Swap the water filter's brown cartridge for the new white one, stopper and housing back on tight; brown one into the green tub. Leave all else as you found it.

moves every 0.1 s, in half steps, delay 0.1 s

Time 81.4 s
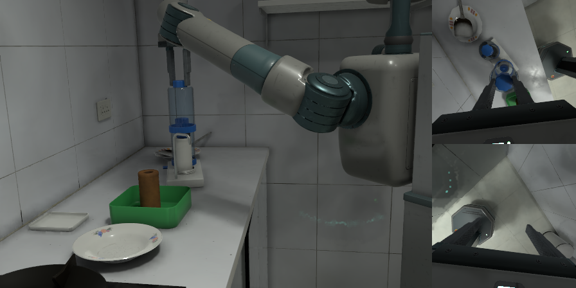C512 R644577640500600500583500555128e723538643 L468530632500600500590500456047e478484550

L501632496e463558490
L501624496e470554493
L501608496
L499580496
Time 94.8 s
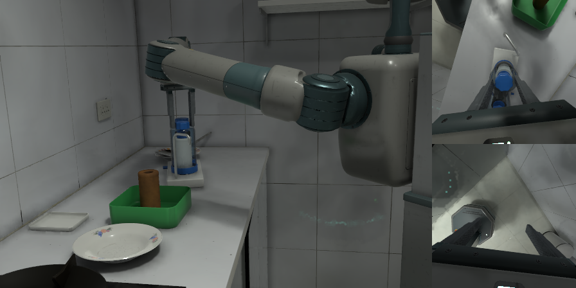C512 R644577640500600500583500555128e723538643 L468564632500600500413500452060e467505547

L499498496500350500500e505488505
L501498496500350500500
L500498498500352500500e507486503
L500498498500366500500
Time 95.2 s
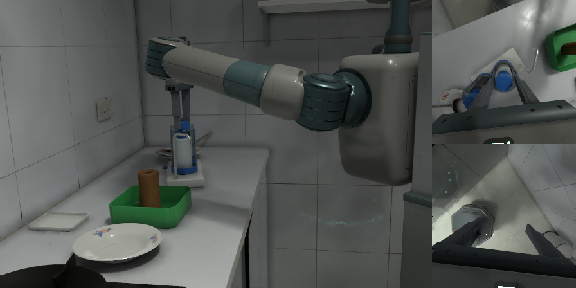C512 R644577640500600500583500555128e723537643 L468564632500600499483499402060e467503547

L500498498502384500500
L501498496500422500500
L499498496500456500500
L499498496500482500500
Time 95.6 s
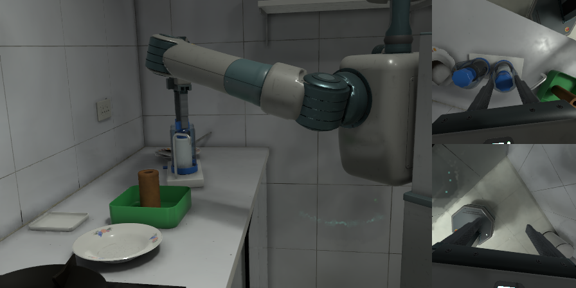C512 R644577640500600500583500555128e724537643 L468564632500600500540499408060e468502547

hold
hold
hold
L500498498500500500460
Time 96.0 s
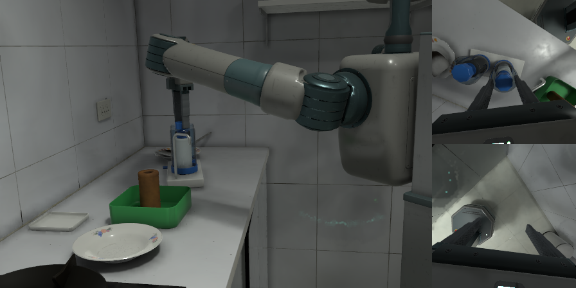C512 R644577640500600500583500555128e724537643 L468564632500600499544499410060e468502547

L500498498500500500460
L502498498500500500460
L502498498500500500490
L502498498500504500490
L502498498500530500490
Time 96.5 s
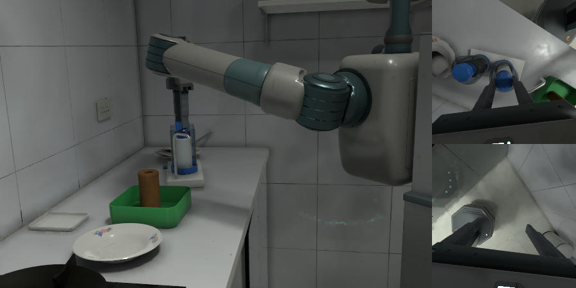C512 R644577640500600500583500555128e724537643 L468564632500600500544499410046e468502547

L502498498500562500500e503504503
L502498498500598500500
L502498498500624500500
L502500498500638500500e499516504
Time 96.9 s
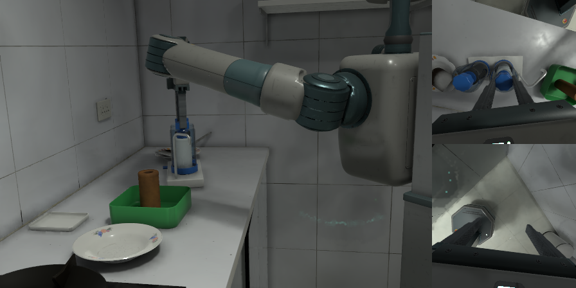C512 R644577640500600500583500555128e723537643 L468564632500600499513499401046e468502547

L502500498500646500500
L501500496500648500500
L501500496500650498500e499516504
L501500496500650498500
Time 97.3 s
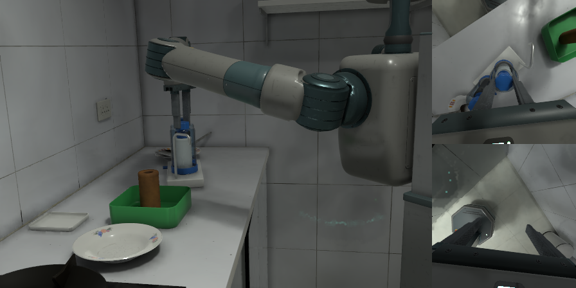C512 R644577640500600500583500555128e723537643 L468565632499600500441499419046e467504547

L501500496500650498500
L501500496500650498500e501512506
L501500496500650498500
L499500496500650498500
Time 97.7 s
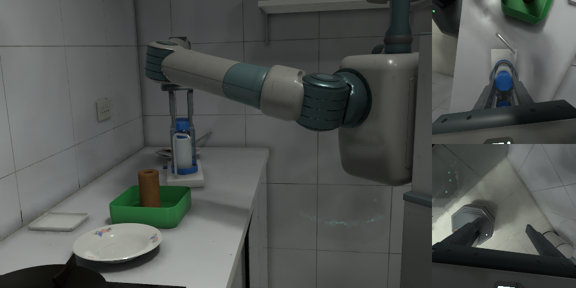C512 R644577640500600500583500555128e724537643 L468565632499600500401499485046e466506547

L499500496500650500500
L499500496500650500500e500512510
L499500496500650500500
L499500496500650500500
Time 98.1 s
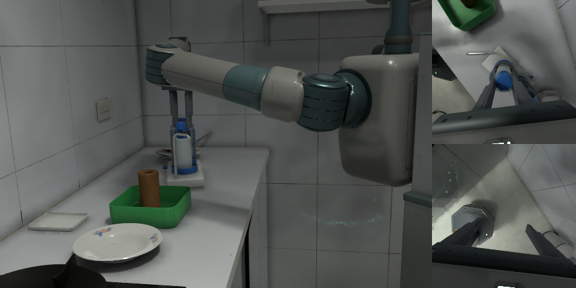C512 R644577640500600500583500555128e723538643 L468565632500600500420499560046e466508547

L499500496500650500500e501508506
L499500496500650500500
L500500498498650500500
L500500498498650500500
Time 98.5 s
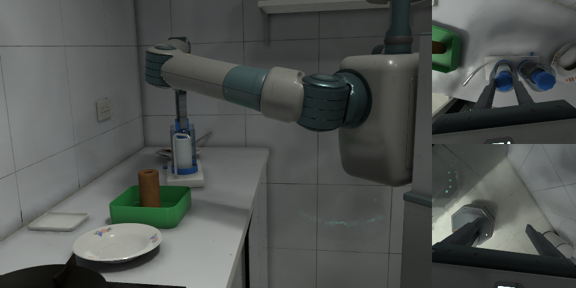C512 R644577640500600500583500555128e723538643 L468565632500600501486499599046e466509547

L500500498498650500500e504510509
L500500498498650500500
L499500496498648500500
L499500496500636500500e502508508
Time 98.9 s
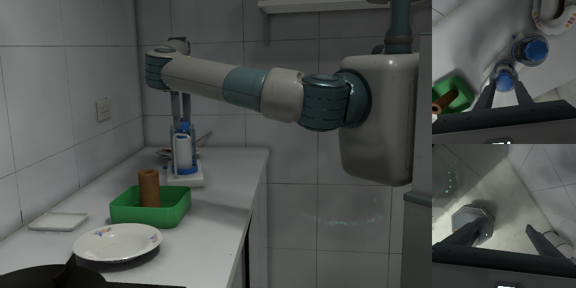C512 R644577640500600500583500555128e723538643 L468565632500600501561499579046e466511548

L500500498500616500514
L500500498500580500500
hold
hold
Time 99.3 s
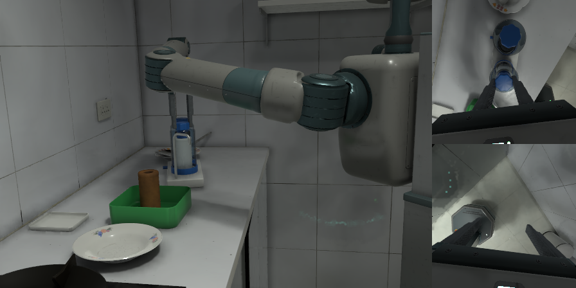C512 R644577640500600500583500555128e723537643 L468565632501600500595499530046e466512548

hold
hold
L499498496500496502500
L501496496500470502500
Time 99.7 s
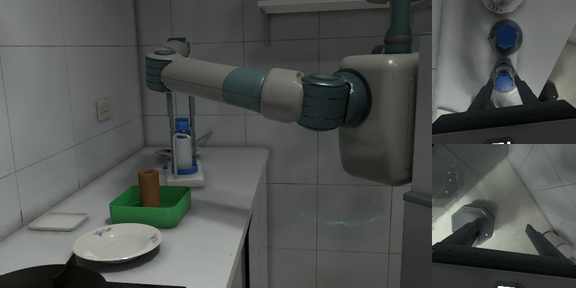C512 R644577640500600500583500555128e723537643 L468565633501600500596499528060e466512548

L499496496500438500500e503496505
L499498496500400500500
L500498498500376500500e505490503
L500498498500360500500
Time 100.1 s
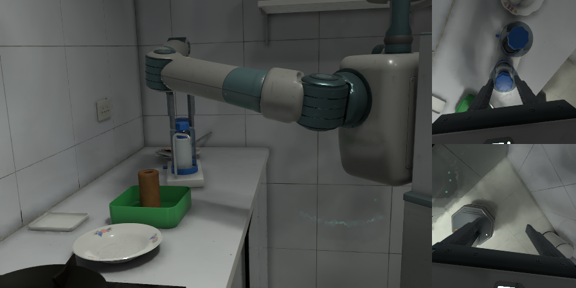C512 R644577640500600500583500555128e724537643 L468565632500600500577500564060e466511548

L502498498500352500500
L501498496500350500500e503494505
L501500496500348500500
L499498496500348500500e504488501
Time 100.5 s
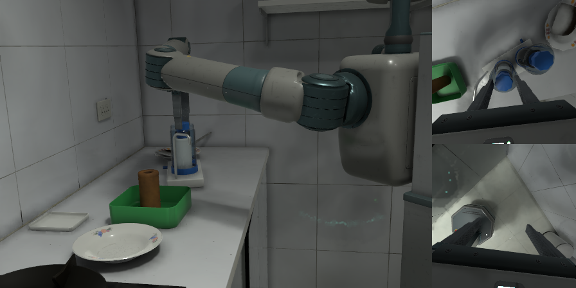C512 R644577640500600500583500555128e723537643 L468565632500600500519500598060e466510548

L499498496500348500500
L500498498500348500500
L500498498500350500500
L500498498500350500500e505490503
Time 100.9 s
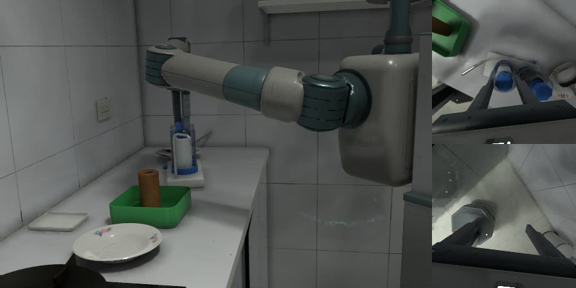C512 R644577640500600500583500555128e723538643 L468565632500600500435500576060e466509548

L500498498500348500500
L501498496500348500500
L501498496500348500500e504488501
L501498496500348500500
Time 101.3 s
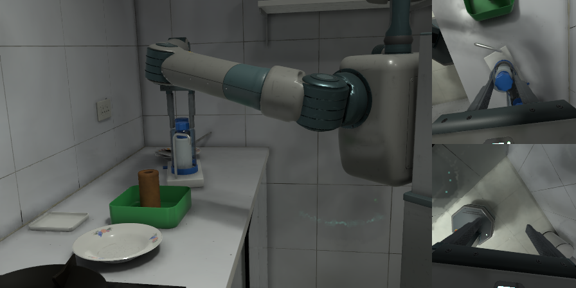C512 R644577640500600500583500555128e723537643 L468565632500600500401500516060e466507548

L500498498500348500500
L500498498500348500500
L500498498500350500500e506492507
L499498496500350500500
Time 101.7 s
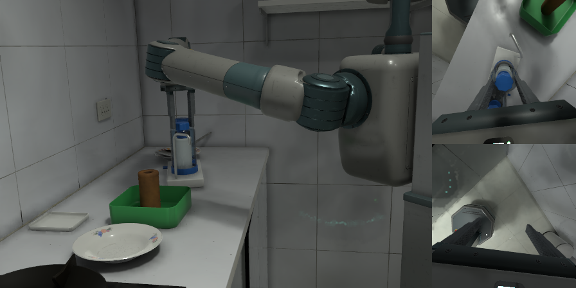C512 R644577640500600500583500555128e723537643 L468565632500600500420500440060e467506547

L499498496500350500500e507484503
L501498496500348500500
L502498498500350500500
L500498498500364500500
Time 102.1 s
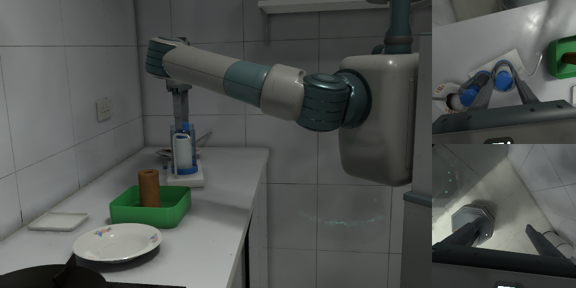C512 R644577640500600500583500555128e723538643 L468565632500600500496500400060e467503547

L500500498500384500500e505492505
L499498496500420500500
hold
hold
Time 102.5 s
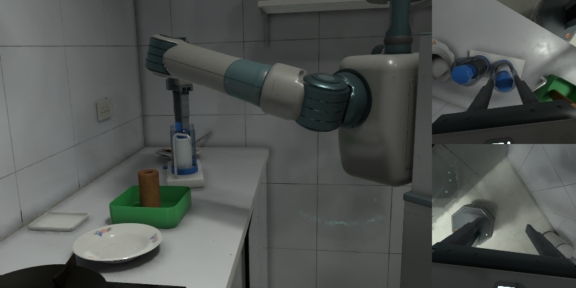C512 R644577640500600500583500555128e723537643 L468565632500600499546499411060e468502547

hold
hold
hold
L500500498502500500460
L500500498502500500460
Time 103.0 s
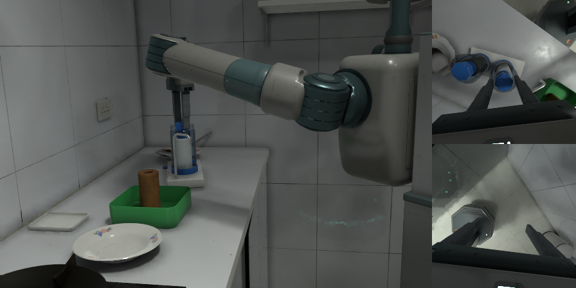C512 R644577640500600500583500555128e723537643 L468565632500600499548499412060e468502547

L500498498500500500460
L500498498500500500490
L500498498500504500490
L500500498500528500490
L500500498500560500500
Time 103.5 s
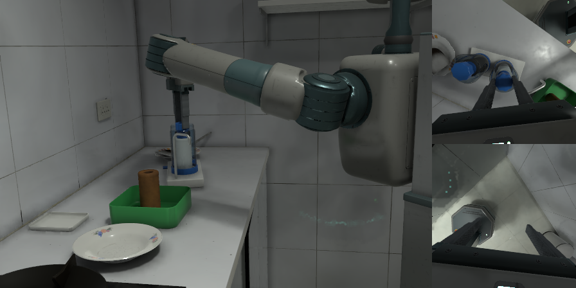C512 R644577640500600500583500555128e723537643 L468565632500600500548499412046e468502547

L500500498500594500500e501510506
L499500496500620500500
L499500496500634500500
L499500496500642500500e499514504
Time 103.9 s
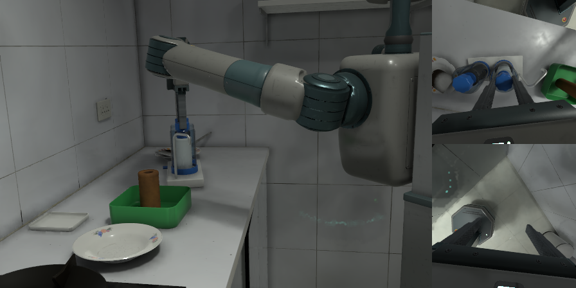C512 R644577640500600500583500555128e723537643 L468565632500600500511499401046e467503547

L500500498500644500500
L500500498500646500500
L500500498500646500500e501512504
L500500498500646500500
